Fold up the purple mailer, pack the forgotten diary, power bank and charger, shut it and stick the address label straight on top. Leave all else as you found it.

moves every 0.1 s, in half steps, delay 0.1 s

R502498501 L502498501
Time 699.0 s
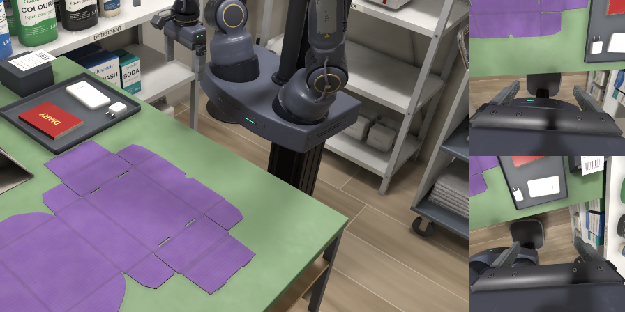C539 R433650604500600500431500573110e491588657 L480669544500600500432500573110e555588539

R502504501 L503504499
R504518500e500518500 L503518499e500518500
R504534500e500536500 L503534499e500536500
R503544499e500544500 L504546502e500544500
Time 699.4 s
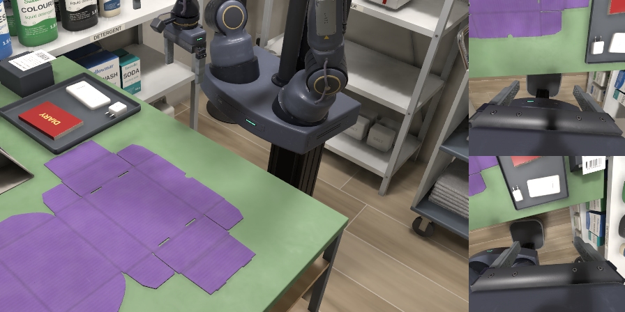C539 R433653604501600500431500573110e491590657 L480672544500600500432500573110e555590539

R502548501e500542500 L504548502e498544499
R504546502e500542500 L502546501e498542499
R504542502e500542500 L502542501e500542500
R503538499e500542500 L503538499e502542501
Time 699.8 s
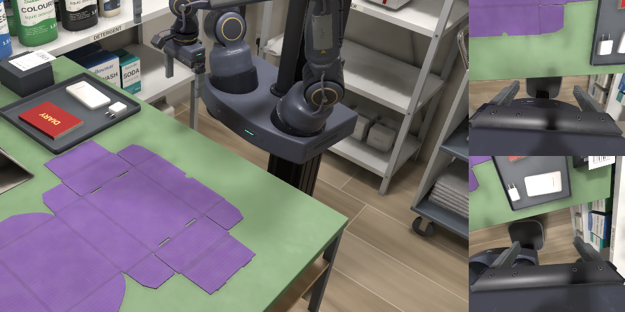C539 R433663604501600500431500573110e491599657 L479681544500600500432500573110e554599539

R503528499e500542500 L503528499e504540500
R502514501e500528500 L502516501e504528500
hold
L504498502
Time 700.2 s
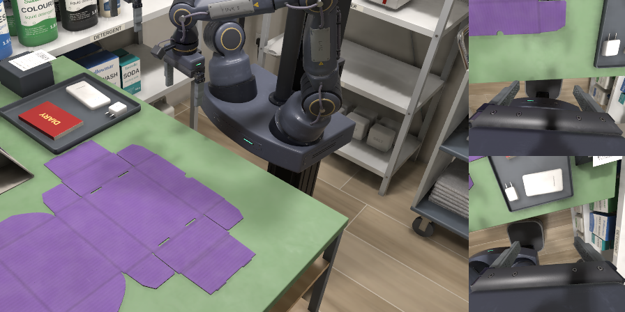C539 R433669604500600500431500573110e491607657 L479688544500600500432500573110e555607539

hold
L503500499
hold
B498507505
B494520514
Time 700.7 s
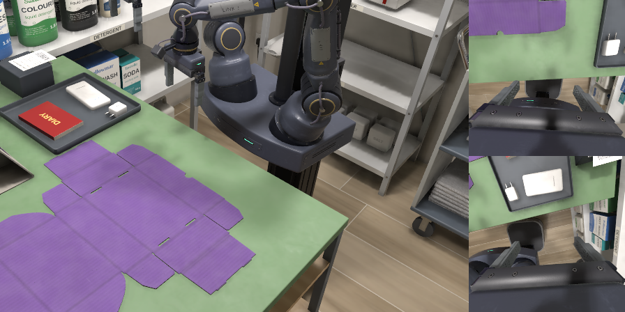C539 R433669604500600500431500573110e491607657 L480688544500600500432500573110e555607539

B490534524
B486545532
B484549535
B485547533
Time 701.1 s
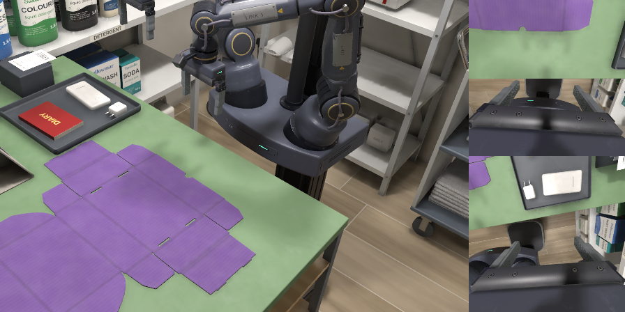C539 R445669590501600500427500568110e500607646 L496688533500600500427500568110e572607533

R498500504 B488539528
B493526519
hold
hold
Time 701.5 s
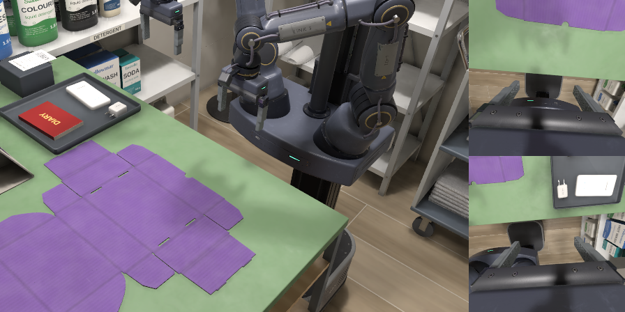C539 R463668572500600501421500562110e512607633 L518688520500600500422499562110e592607526

hold
hold
hold
hold
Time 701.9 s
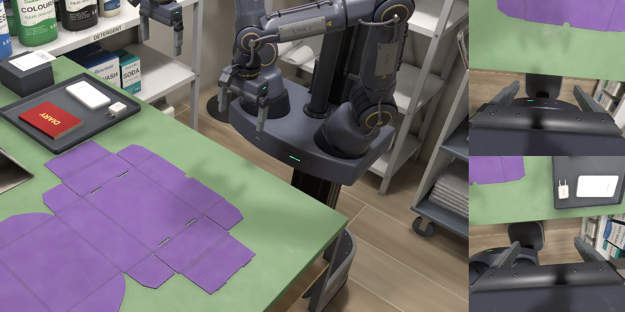C539 R462669572501600500421500562110e512607633 L518688520500600500422500562110e593607526

hold
R502500496500502500480 L499500497500502500494
R505510478500516500500 L486506472498506504500
R506522458497530501500 L471512444497510505500
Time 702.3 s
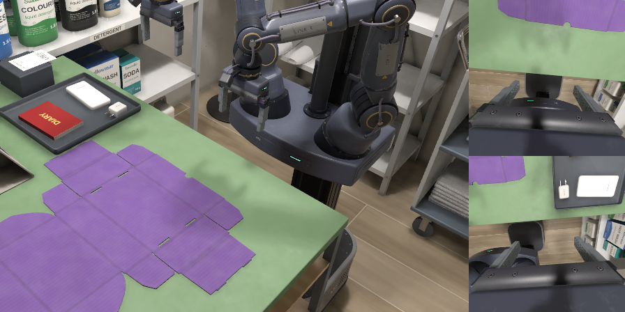C539 R463669572501600500422500562110e512607632 L518688520500600500422500563110e593607526

R508528447497536501500 L464516431495514504500
R509528446498538499500 L462516430494516506500
R508528447498538499500 L465516434494514506500
R508526447497536501500 L465516434494514506500
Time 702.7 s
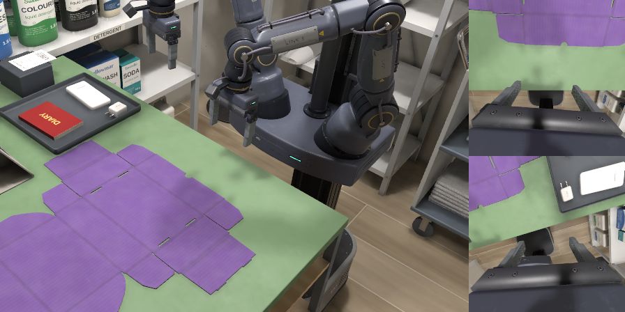C539 R463674563500600499437501577090e505608628 L511691508497600498427499569104e586610521

R509526446497536501500 L463516433496516507500
R508526447497538501500 L465516434496514507500
R506528446497538501500 L463516433494514506500
R506528446497538501500 L461514432494514506500
